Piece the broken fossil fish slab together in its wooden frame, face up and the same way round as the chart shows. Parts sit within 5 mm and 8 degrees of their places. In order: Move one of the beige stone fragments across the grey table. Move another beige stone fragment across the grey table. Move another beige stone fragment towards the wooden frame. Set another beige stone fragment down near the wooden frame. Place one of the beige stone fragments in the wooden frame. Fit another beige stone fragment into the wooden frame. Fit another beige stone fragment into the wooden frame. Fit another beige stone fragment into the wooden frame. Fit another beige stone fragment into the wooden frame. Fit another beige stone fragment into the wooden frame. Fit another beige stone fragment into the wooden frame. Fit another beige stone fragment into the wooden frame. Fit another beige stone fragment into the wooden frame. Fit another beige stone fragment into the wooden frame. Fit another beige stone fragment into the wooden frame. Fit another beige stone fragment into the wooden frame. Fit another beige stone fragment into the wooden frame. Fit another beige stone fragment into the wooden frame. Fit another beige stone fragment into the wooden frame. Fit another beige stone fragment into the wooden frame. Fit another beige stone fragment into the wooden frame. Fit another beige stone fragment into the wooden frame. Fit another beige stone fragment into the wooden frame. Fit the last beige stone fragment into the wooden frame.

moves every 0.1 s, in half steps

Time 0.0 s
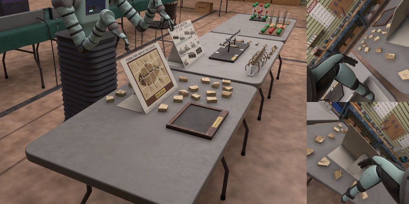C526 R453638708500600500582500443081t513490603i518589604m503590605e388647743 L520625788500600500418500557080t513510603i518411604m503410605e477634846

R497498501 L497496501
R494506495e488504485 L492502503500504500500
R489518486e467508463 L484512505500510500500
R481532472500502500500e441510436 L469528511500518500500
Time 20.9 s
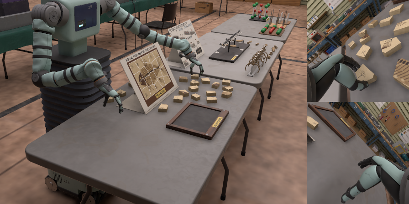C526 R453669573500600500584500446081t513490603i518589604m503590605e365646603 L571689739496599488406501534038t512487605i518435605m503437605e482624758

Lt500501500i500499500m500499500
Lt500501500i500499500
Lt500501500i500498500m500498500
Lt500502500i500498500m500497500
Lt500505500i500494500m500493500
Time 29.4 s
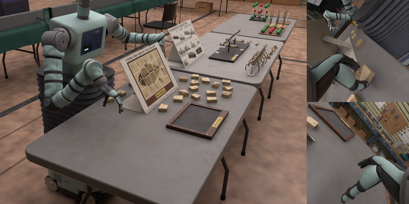C526 R453669573500600500584500446081t513490603i518589604m503590605e379674593 L503680740499600500530500596036t513487604i517439605m503437605e452645799

L583486448498470499500
L585492449499470497500
L585494449499468497500e562520454
L584494447499468497500e559522447
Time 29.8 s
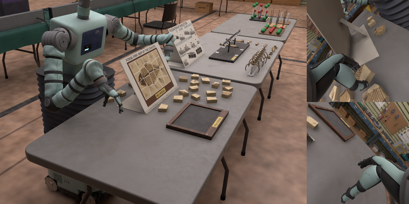C526 R453669573500600500584500446081t513490603i518589604m503590605e379674593 L520679731499600500510500600036t513487604i518439605m503437605e467647791

L584496447499470497500e558516445
L586494448499470497500t500481496e557510442
L586496448499468497500e556508436
L584496447499468497500e553506433
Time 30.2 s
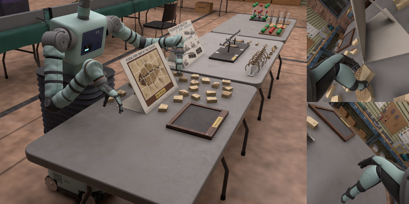C526 R453669573500600500584500446081t513490603i518589604m503590605e379674593 L542679718498600500484500599036t513486604i518439605m503437605e480649778

L583496448502470496500e552502430
L584496447502470496500
L587496446499468497500
L586500448499468497500
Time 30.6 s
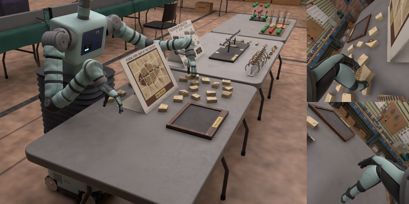C526 R453669573500600500584500446081t513490603i518589604m503590605e379674593 L561679706498600500461500592036t513486604i518439605m503437605e492648763

L582504450500470496500
L570510455502470496500
L555514463502470496500
L533510476500476496500
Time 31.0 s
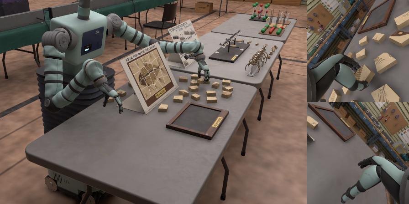C526 R453669573500600500584500446081t513490603i518589604m503590605e379674593 L576682698498600500444499583036t513486604i518439605m503437605e500644747

L513506489499484497500
L504500497501492498500
hold
hold
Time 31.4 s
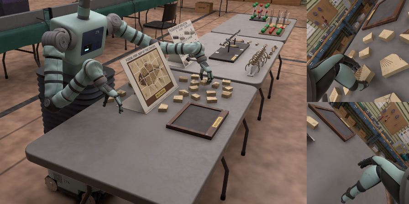C526 R453669573500600500584500446081t513490603i518589604m503590605e379674593 L580683695500600500436500577036t513486604i518439605m503437605e500644745

hold
L497510496499502497500
L497522496499504497500
L498524499
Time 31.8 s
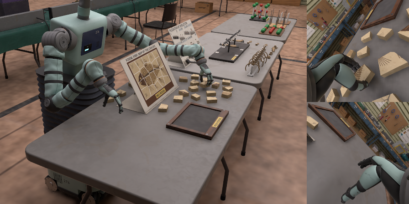C526 R453669573500600500584500446081t513490603i518589604m503590605e379674593 L580687695501600500437501578036t513486604i518439605m503437605e500645744

L500520500
L498512499
L496506500t500486498i500508499m501506499
Lt500495500i500503500m500502500
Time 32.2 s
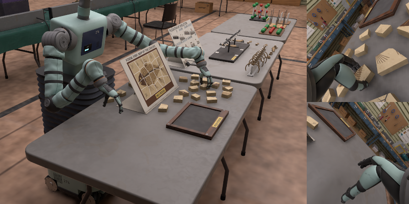C526 R453669573500600500584500446081t513490603i518589604m503590605e379674593 L580690695501600500437501578036t513487604i518439606m503437605e499646743

L497498501t500501500i500499500m500499500
Lt500501500i500499500
Lt500501500i500498500m500498500
Lt500502500i500498500m500498500
Lt500505500i500493500m500494500
Lt500507500i500491500m500493500
